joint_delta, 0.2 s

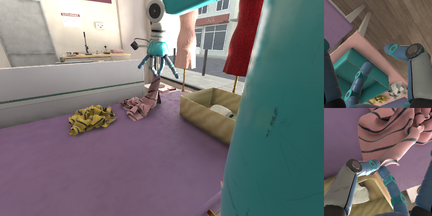R joints 74 91 -86 86 100 -70 102, 454 -564 997, 9 -4 -100, -6 -100 4, 0, tips 0 -5 122, 96 0 108, 0 9 122, -96 0 108. L joints 68 77 -38 144 111 -101 65, 267 266 1102, 1 1 -100, -94 33 -1, 30, tips 0 22 123, 95 0 110, 0 -21 123, -93 0 111. Torso joints 489. Base. Head -58 25. Camera 125 -78 1116, 48 -77 -42, -85 -53 0

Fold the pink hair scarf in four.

R523530519560486479482499t500507496i500500500m500490495r500500500 L500500500500500500500501i501500498m500500500r497500497 B500500500 E500500
